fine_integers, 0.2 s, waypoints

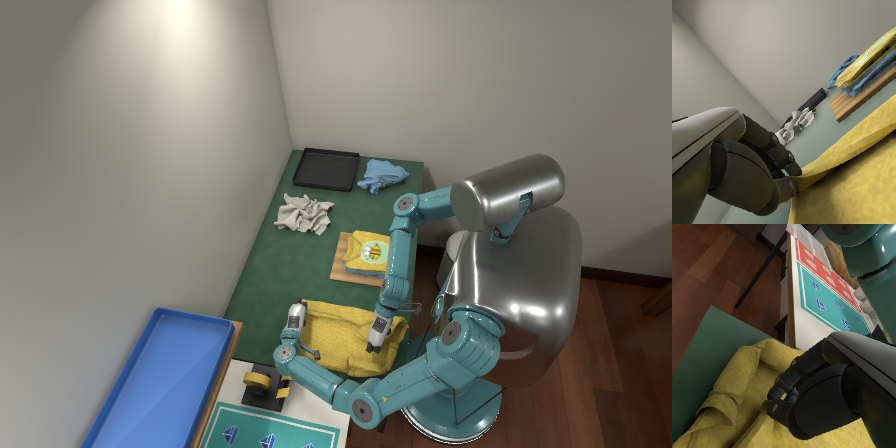R 279 178 30, 0 1 -100, 17 99 0, 0, tips 16 44 122, 22 56 125, 4 55 123. L 557 170 28, 22 -54 -81, -31 75 -59, 0, tips 14 -44 122, 23 -54 124, 4 -57 125. Base. Camera 164 594 1195, 30 -54 -78, -90 -43 -5
27860,17754,3015,-2604,-31272,-79,0,1615,4433,12154,2181,5612,12477,415,5475,12349,55696,17030,2754,-5606,28256,-9172,0,1355,-4446,12158,2280,-5448,12423,417,-5680,12503,0,0,0

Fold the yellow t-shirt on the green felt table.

27787,17899,3367,-2595,-31267,-78,2123,1467,2840,12471,2079,6391,12573,416,6372,12602,55609,17543,3066,-5606,28244,-9182,2012,1519,-2611,12477,2121,-6641,12530,420,-6644,12502,4,10,1
